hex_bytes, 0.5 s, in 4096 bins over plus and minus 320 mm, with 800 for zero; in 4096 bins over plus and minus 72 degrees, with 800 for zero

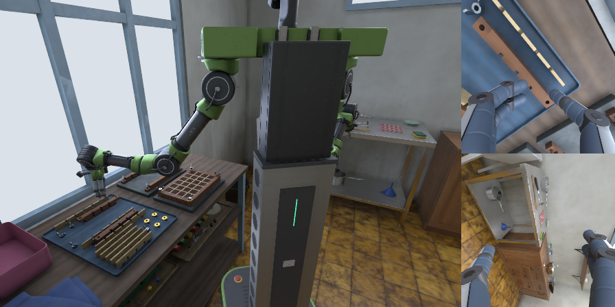R 725 414 1351, 60 28 75, 17 -96 21, 126, tips 0 -75 146, 12 74 147, -12 74 147. L -629 630 974, -1 100 -1, -31 1 95, 32, tips 0 25 145, 12 -24 146, -12 -24 146. Base. Camera 721, 0 40 92, 100 1 0

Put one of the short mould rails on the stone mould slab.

8008008008008008000008008008008008008008008008008877688A27EE7FB49CBEB800800800800800800800800800800800800
